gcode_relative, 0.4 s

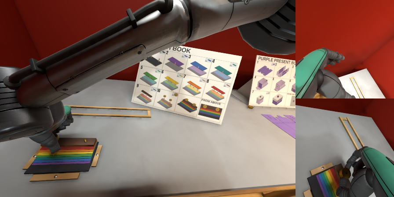R 474 124 25, 0 0 -100, 92 39 0, 9, tips 18 30 106, 18 63 108, 7 45 63, -10 43 56, -22 41 51. L 238 329 387, 80 -49 -36, -48 -87 10, 96, tips 15 12 123, 21 -106 124, 4 -106 125, -13 -107 122, -28 -104 102. Base. Head -20 14. Camera 258 -32 306, 75 -33 -57, -32 -94 13

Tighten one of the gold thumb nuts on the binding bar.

T1 G91 G1 X-3.2 Y-0.7 Z-0.1 A0.0 B-0.1 C-44.8 S0.0
